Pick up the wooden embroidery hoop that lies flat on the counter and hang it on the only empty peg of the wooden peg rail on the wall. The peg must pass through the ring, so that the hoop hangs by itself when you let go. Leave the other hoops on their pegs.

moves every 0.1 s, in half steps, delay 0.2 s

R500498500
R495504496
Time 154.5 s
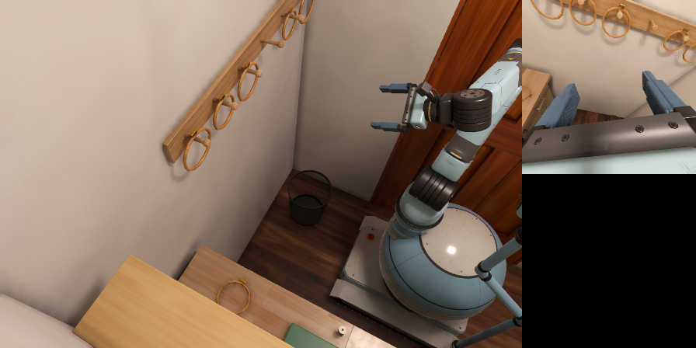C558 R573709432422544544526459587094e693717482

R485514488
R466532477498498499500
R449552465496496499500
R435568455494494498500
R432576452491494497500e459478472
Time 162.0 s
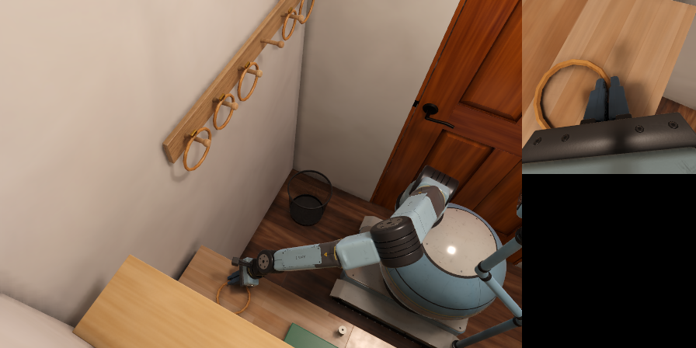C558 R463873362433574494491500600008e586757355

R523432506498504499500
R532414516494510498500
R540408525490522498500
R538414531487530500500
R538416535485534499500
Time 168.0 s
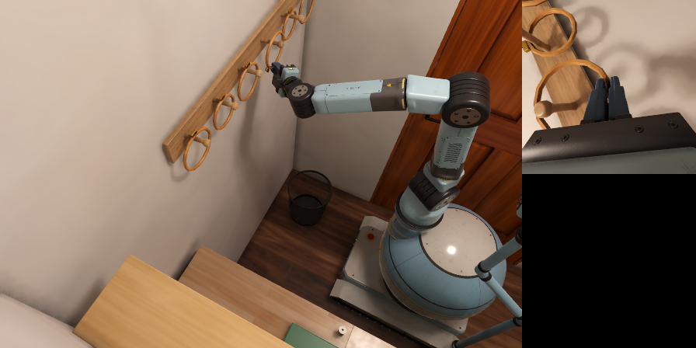C558 R503747513464524590484594469008e628703430

R497516501
R502508501
R503502499
hold
R501500498499500502500
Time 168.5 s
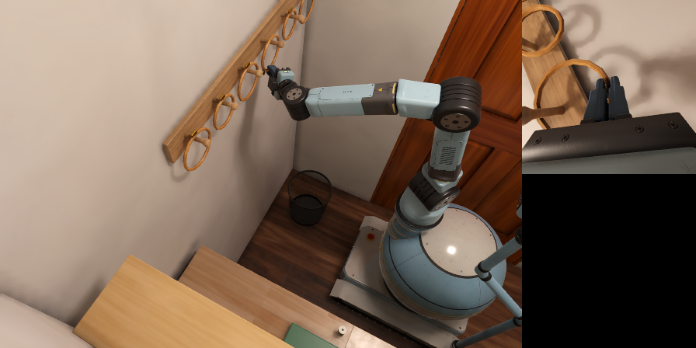C558 R502751514464524590484594469008e625704429

hold
hold
hold
R500498500500500500500
hold
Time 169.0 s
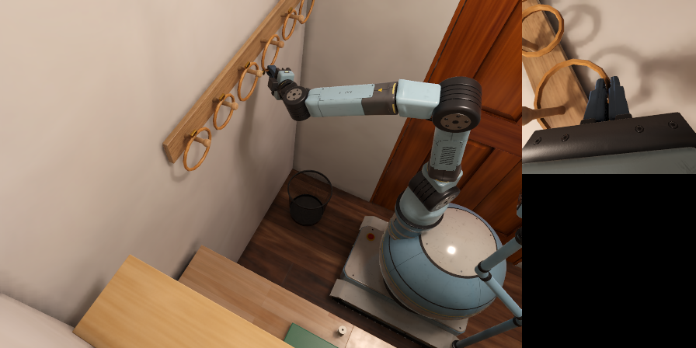C558 R502751514464523590483594469008e625704429

hold
hold
R503498499500500500520
hold
hold
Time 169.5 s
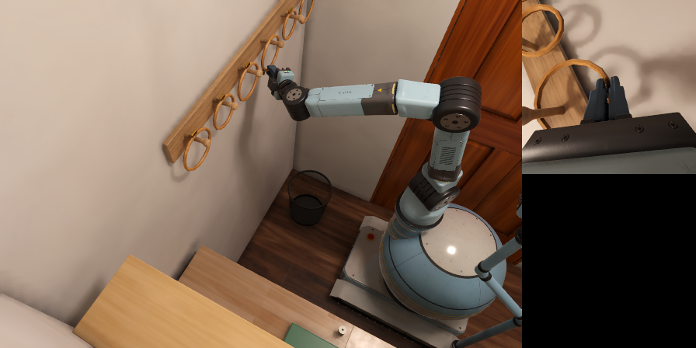C558 R502751514464523590483594470008e625704429

hold
hold
hold
R500496500500500500540
R506496496500500500540
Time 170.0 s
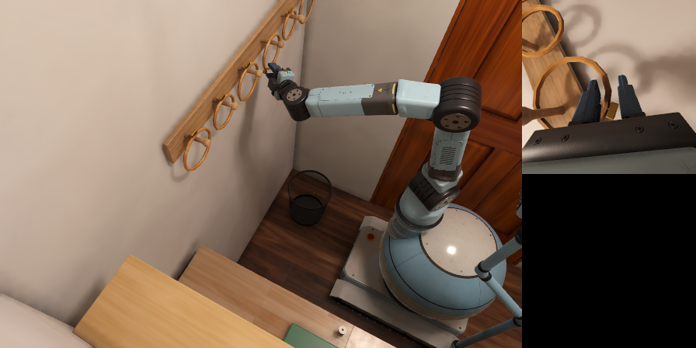C558 R502751514464523590483594469028e625704429

R514498490500500500540
R530498481500500500540
R544496471500500500539
R557494461
R564494453
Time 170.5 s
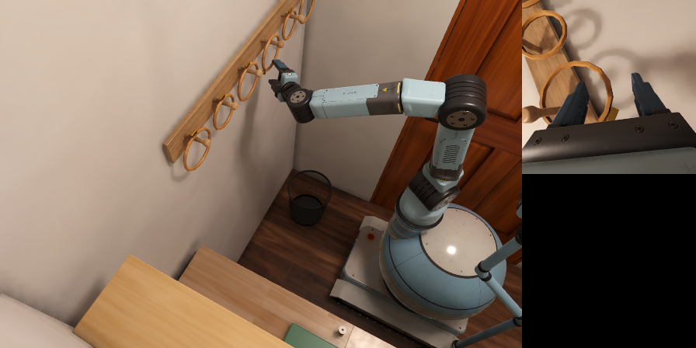C558 R509750509464523590484594469078e632702431

R567492450
R567490445
R560490447
R551490453
R538494465
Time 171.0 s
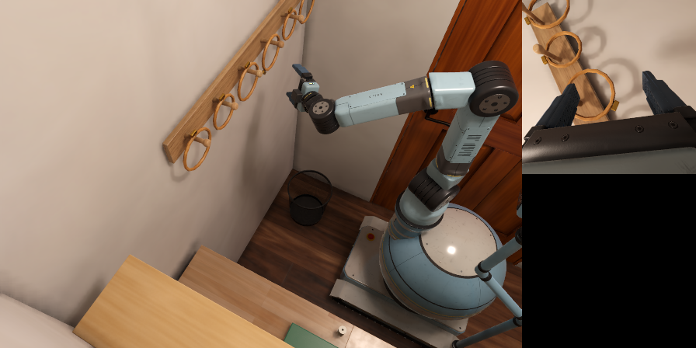C558 R524749497463523590483594469094e652701442

R525494477
R513496488
hold
hold
hold
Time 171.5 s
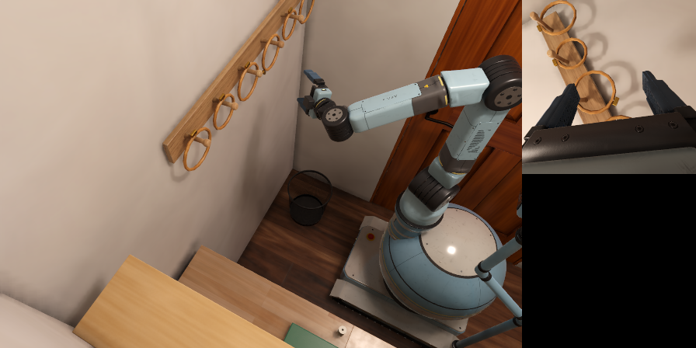C558 R530748491464523590484594469094e658701445

hold
hold
hold
hold
hold
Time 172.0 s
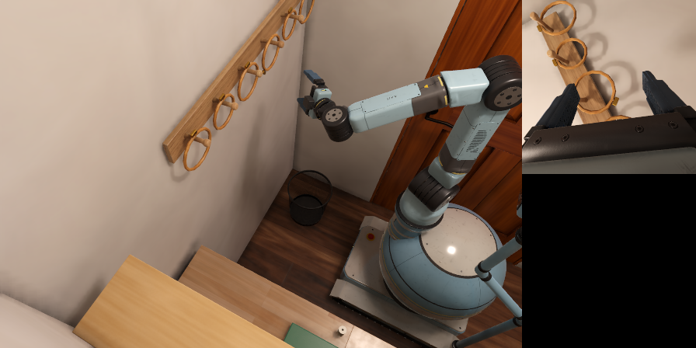C558 R530748491464523590484594469094e657701445

hold
hold
hold
hold
hold
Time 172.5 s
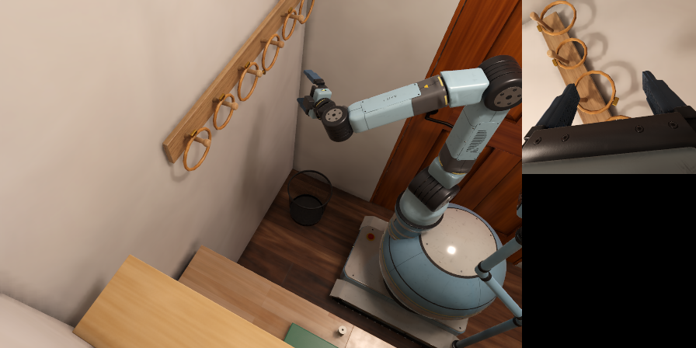C558 R530748491464523590484594469094e657701445

hold
hold
hold
hold
hold
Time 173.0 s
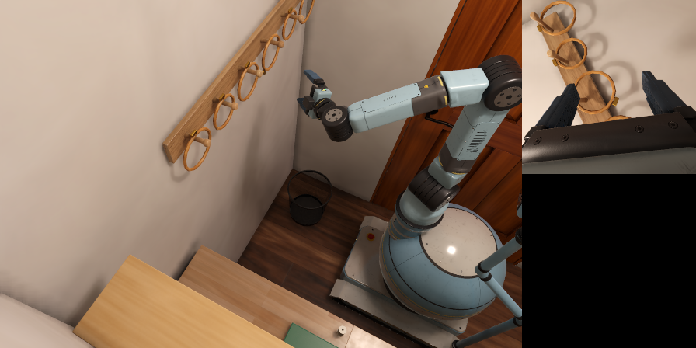C558 R530748491464523590484594469094e657701445

done
